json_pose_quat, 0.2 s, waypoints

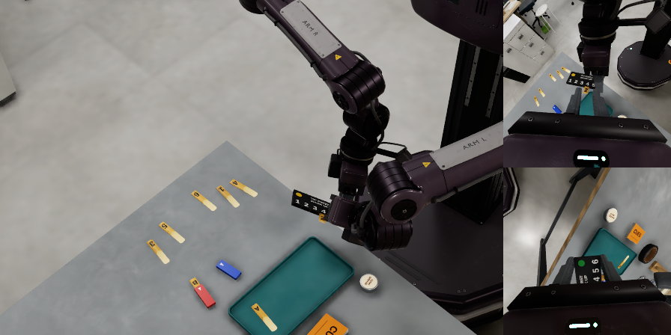R 508 11 90, 42 9 -90, 75 53 40, 49. L 559 46 185, -33 -64 -69, -53 74 -42, 21. Camera 1272 549 1437, -43 -44 -79, -65 75 -6
{"right": {"position": [0.508, 0.011, 0.090], "rotation": [0.169, 0.462, 0.859, 0.143], "gripper": 0.049}, "left": {"position": [0.559, 0.046, 0.185], "rotation": [0.255, 0.211, -0.896, 0.296], "gripper": 0.021}}

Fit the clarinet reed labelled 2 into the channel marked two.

{"right": {"position": [0.507, 0.013, 0.090], "rotation": [0.187, 0.409, 0.882, 0.138], "gripper": 0.038}, "left": {"position": [0.555, 0.034, 0.158], "rotation": [0.254, 0.211, -0.896, 0.297]}}
